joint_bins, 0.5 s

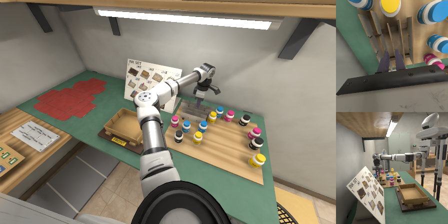R joints -34 90 87 76 91 94 58, 848 -34 108, -1 1 -100, -99 16 1, 17. Torso joints 630. Base. Head 14 46. Camera 248 19 623, 68 17 -72, 24 -97 0

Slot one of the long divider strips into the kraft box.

142 126 130 113 129 125 128 39 128 128 128 128 128 128
